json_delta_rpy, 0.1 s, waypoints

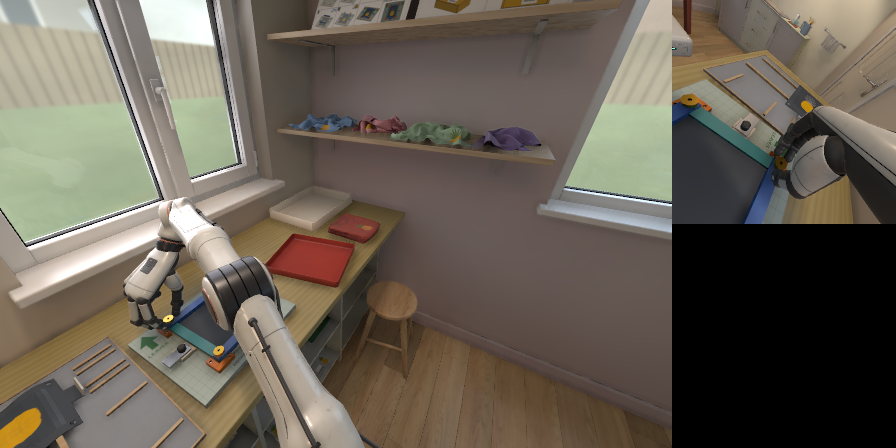R 705 97 867, 0 0 -100, -37 93 0, 22, tips 20 45 177, 34 88 178, 8 88 177, -14 61 79, -31 59 72. Base. Camera 9 95 1452, 64 -59 -49, -68 -73 0

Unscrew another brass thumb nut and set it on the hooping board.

{"arm": {"position": {"x": -0.2, "y": 0.1, "z": -0.4}, "grip": 0.20, "thumb": {"thumb_x": 1.1, "thumb_y": -3.5, "thumb_z": -0.5}, "index": {"index_x": 0.0, "index_y": 3.5, "index_z": 0.0}, "middle": {"middle_x": 0.0, "middle_y": 3.0, "middle_z": 0.0}, "ring": {"ring_x": 0.0, "ring_y": -2.1, "ring_z": 5.7}, "little": {"little_x": 0.9, "little_y": -2.6, "little_z": 6.7}}, "base": {"forward": 0.4, "left": -0.4, "turn_left": 0.0}}
